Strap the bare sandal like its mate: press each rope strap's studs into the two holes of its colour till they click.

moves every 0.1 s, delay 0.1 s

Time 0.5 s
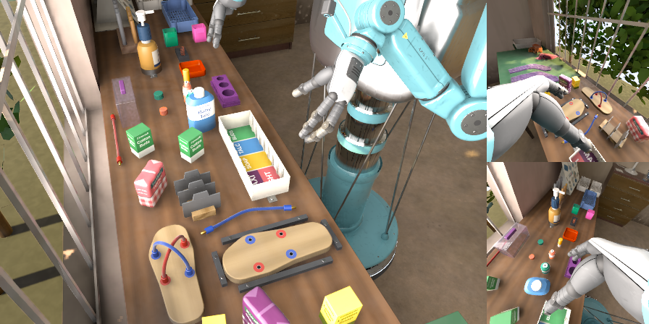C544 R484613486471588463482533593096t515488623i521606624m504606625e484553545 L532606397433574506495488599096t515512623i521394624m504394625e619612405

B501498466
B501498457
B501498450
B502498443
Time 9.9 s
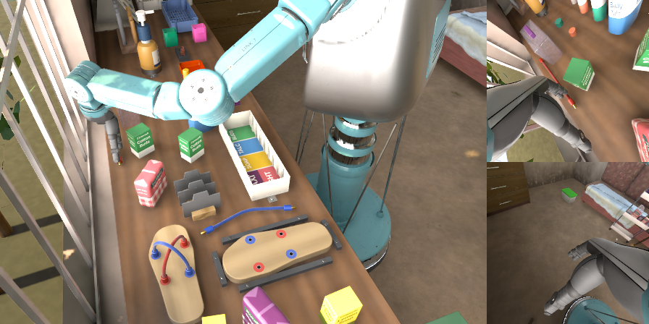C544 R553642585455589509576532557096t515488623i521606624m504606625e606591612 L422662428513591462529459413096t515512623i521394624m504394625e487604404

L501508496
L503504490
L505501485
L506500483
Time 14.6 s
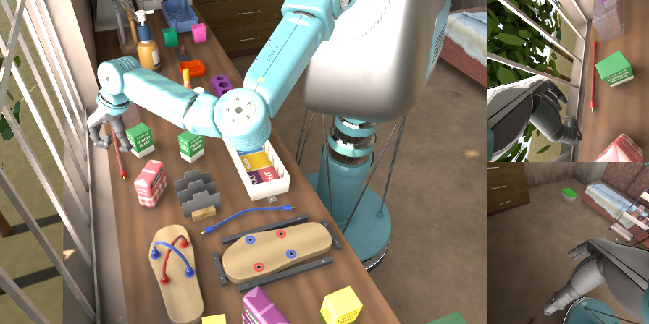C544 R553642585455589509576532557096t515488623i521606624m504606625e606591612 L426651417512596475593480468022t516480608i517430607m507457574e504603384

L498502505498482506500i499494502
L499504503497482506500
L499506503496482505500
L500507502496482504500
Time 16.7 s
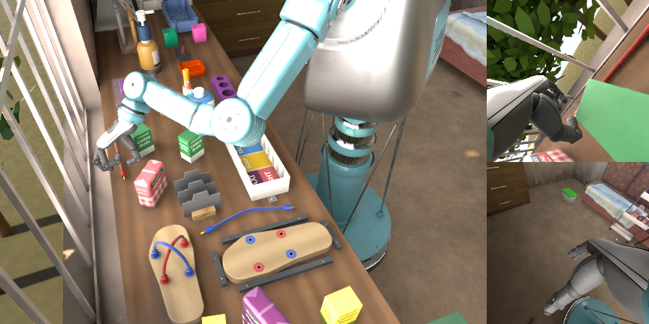C544 R553642585455589509576532557096t515488623i521606624m504606625e606591612 L425670420514594469591500542019t517477606i517430608m507457574e502620405

L500513499i500505500
L500510499t500499500i500505500
L500506499t501498500i501505500
Lt501497500i501505500
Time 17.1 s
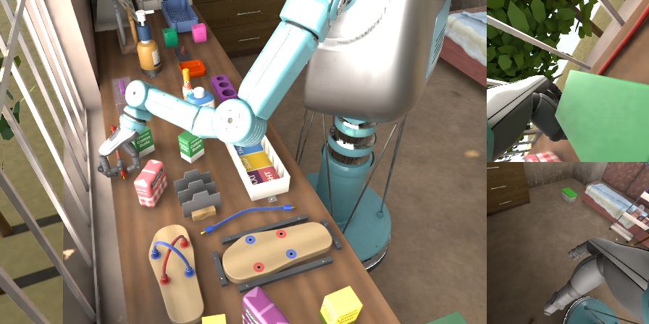C544 R553642585455589509576532557096t515488623i521606624m504606625e606591612 L425676420515594469591500541012t517474606i518436608m507457574e502621406

Lt501496500i501505500
Lt500496500i500505500
Lt500496500i500505500
Lt500496500i501505500
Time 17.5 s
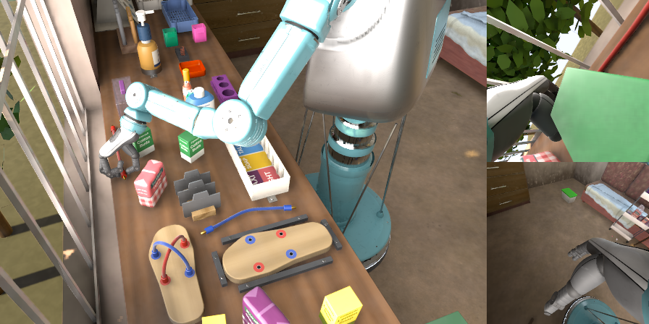C544 R553642585455589509576532557096t515488623i521606624m504606625e606591612 L425676420515594469591500542005t518470606i518442608m507457574e503621406

Lt500496500i500501500
L500498501t500495497i501506496m500500498
L500494501t501488493i502513491m500500497
L500487500t502482489i504518487m500500497
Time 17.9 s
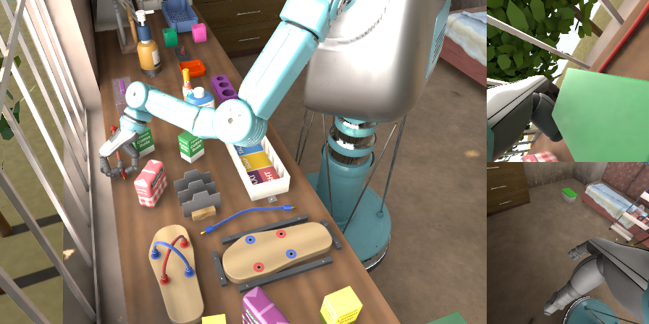C544 R553642585455589509576532557096t515488623i521606624m504606625e606591612 L425676420515594469591500542002t518467607i518443609m507457574e503621406

L500482500m500500497
L499480501t502481489i502520486m500500497
L499482501m500500497
L500489500m500500497
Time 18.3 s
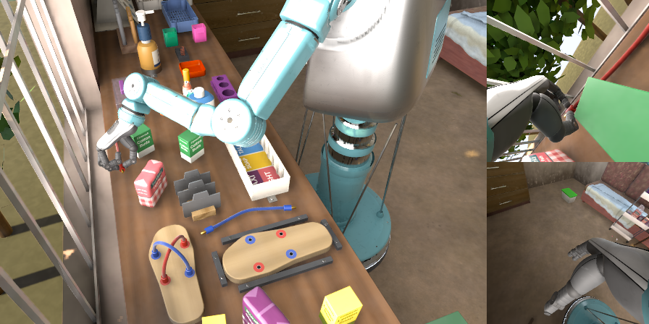C544 R553642585455589509576532557096t515488623i521606624m504606625e606591612 L425669420514594469591500541002t517467607i519443609m507456570e502620405

L500496500t503480486i504519487m500500497
hold
Li504518488m500500497
hold
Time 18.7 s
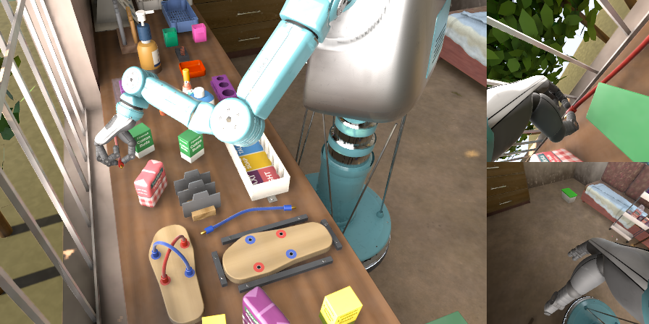C544 R553642585455589509576532557096t515488623i521606624m504606625e606591612 L425666420514594469591500542002t518468608i519445608m507456566e501619404

hold
Ri499500500m500496500 Lm500499498
Ri497500500m500476497
Ri496500500m501449480
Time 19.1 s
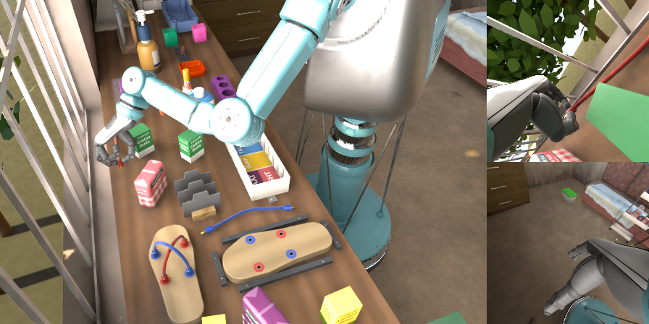C544 R553642585455589509576532557096t515488623i521606624m504603625e606591612 L425666420514594469591500542002t518468609i519445608m507456563e501619404

Ri495500500m502445456
Rm502466457
Rm501488474
Rm500497491
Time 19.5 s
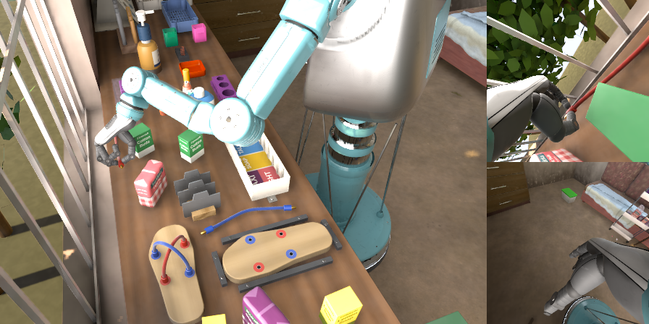C544 R553642585455589509576532557072t515488623i515605624m506545582e606591612 L425666420514594469591500542003t518468609i519445608m507455563e501619404

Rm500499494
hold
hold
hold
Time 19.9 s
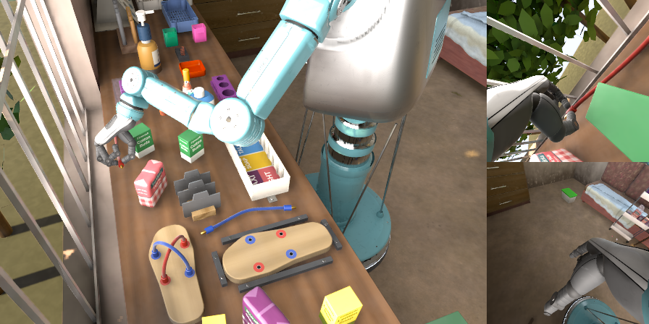C544 R553642585455589509576532557072t515488623i515605624m506544574e606591612 L425666420514594469591500542003t518468609i519445608m507455563e501619404

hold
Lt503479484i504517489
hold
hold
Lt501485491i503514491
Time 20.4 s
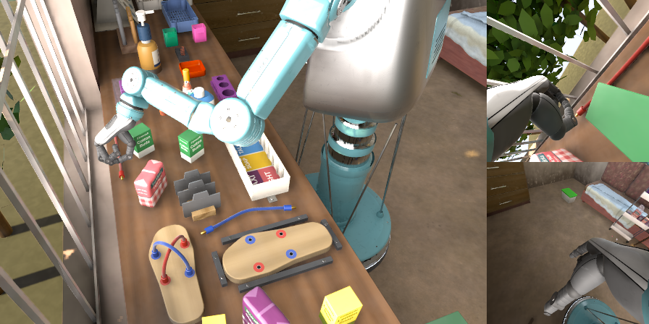C544 R553642585455589509576532557072t515488623i515605624m506544574e606591612 L425666420514594469591500542000t519461604i520450605m507455563e501619404

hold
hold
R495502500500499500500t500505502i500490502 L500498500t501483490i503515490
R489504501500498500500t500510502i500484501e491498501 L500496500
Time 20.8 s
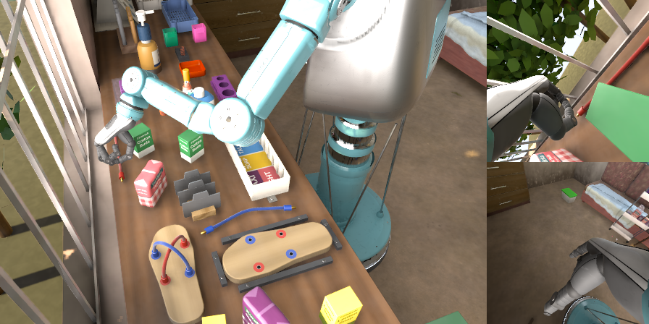C544 R553642585455589509575532557072t515488623i515605624m506544574e606591612 L425666420514594469591500542000t519461605i520451606m507455563e501619404

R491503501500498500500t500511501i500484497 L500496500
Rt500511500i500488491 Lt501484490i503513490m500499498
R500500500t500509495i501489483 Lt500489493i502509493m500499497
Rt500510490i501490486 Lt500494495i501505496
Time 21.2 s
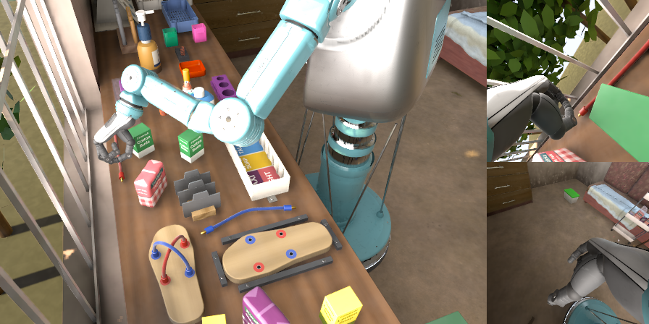C544 R550643585455589508574532559047t515502624i515584619m506544574e604591612 L425665420514594469591500542000t519460606i520451607m507455562e501619404

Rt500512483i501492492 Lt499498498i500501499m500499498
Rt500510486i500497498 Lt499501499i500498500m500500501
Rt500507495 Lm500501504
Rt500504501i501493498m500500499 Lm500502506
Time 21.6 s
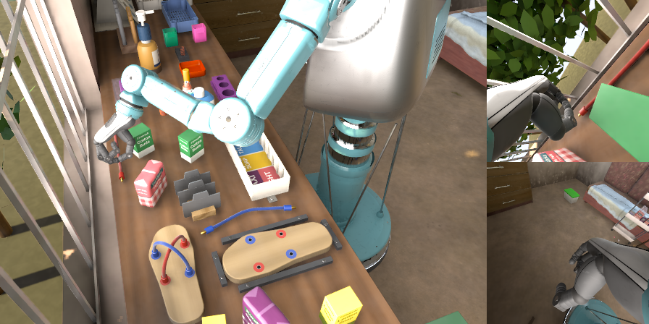C544 R550643585455589508574532559029t516516608i516575608m506544574e604591612 L425665420514594469591500542000t518462605i519449607m507454560e501619404

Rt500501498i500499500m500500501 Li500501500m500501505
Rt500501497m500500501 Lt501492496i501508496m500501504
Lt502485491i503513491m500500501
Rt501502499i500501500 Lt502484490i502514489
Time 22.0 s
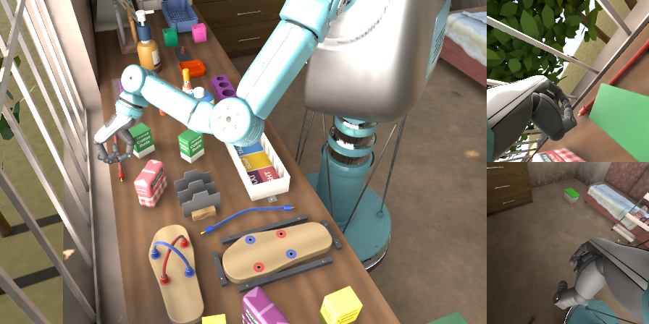C544 R550643585455589508574532559025t516518607i517573608m506544575e604591612 L425665420514594469591500542000t518461605i521450606m507456567e501619404

Rt501505499i501495499m500500498 L500502499500501500500t501492495i500506494m500500501
Rt500502500i500499500m500500499 L500503499t500506501i499489501m500501505
Ri500501500 L499504498500502500500t499516501i497480502m499501507
Rm500500501 L499505499500502500500t499517502i497480503m499500506
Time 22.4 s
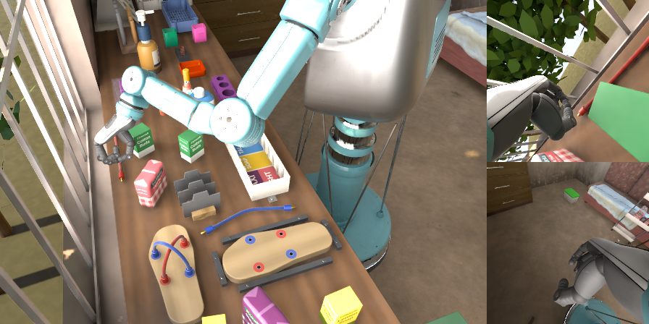C544 R550643585455589508574532559021t516521606i517571607m506544573e604591612 L425666420514594469591500540000t518462604i520445606m507457570e501619404

Rt500499500 L500506499500502500500
L500507499500502500500i499496500
L500508498500503500500t500500501
L499509498500503500500t500499500i500501500
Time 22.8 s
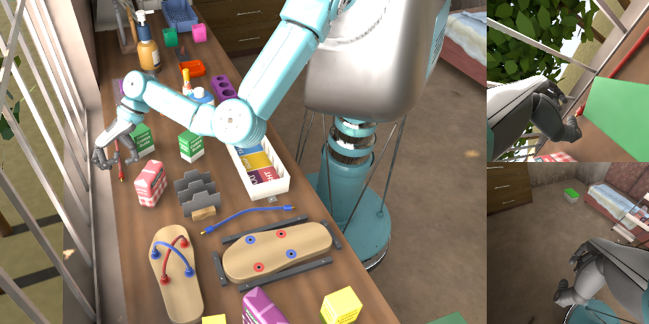C544 R550643585455589508574532559023t516521606i517573607m506544574e604591612 L424669419513594468593500537019t517477606i517429608m506456574e502619403

L499510498500502500500t500499500
L499511498500502501500i500501500
L500512498500502501500t500499500i500501500
L500512499500502500500i500501500
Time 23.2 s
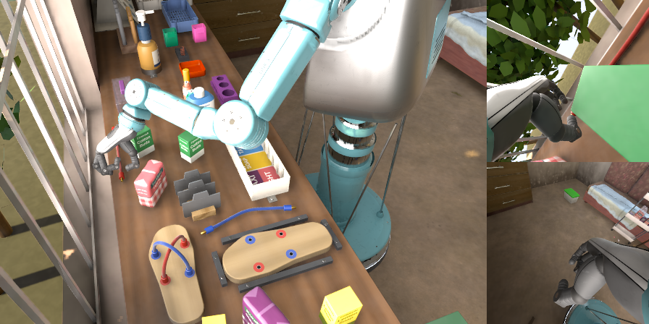C544 R550643585455589508574532559023t516520606i517573607m506544574e604591612 L424673418511594468594500534017t517476606i517430608m506456574e503620403

L500511500i500501500
L500508500
L500504500
hold
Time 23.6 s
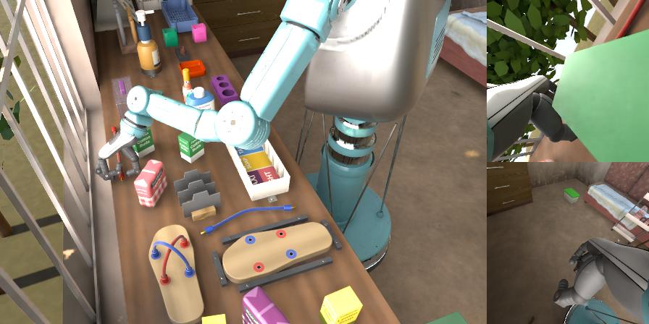C544 R550643585455589508574532559023t516520606i517573607m506544574e604591612 L424677418511594468595500533016t517475606i517431608m506456574e504621404

hold
Lt500497500i500503500
L501499500t501496500i501505500
Lt501496500i501505500
Li500505500
Lt500498500i500505500
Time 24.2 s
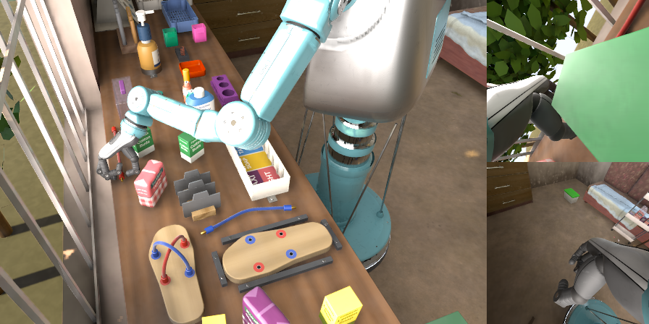C544 R550643585455589508574532559023t516520606i517573607m506544574e604591612 L424677418511594468595500533011t517472606i518435608m506456574e504621403

Lt500498500i500505500
Lt500497500i501505500
Lt500497500i501505500
Lt500497500i501506500
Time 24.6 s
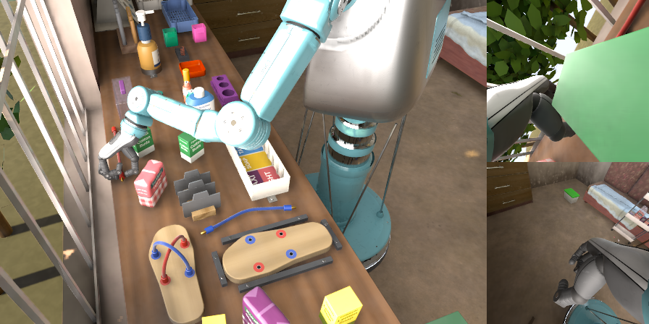C544 R550643585455589508574532559023t516520606i517573607m506544574e604591612 L424677418511594468595500533005t518469606i518440608m506457574e504621403

Lt500499499i500503498
L500497500t501491495i502509493m500500498
L500494500t502484491i503515489m501500497
L500487501t502482490i503516489
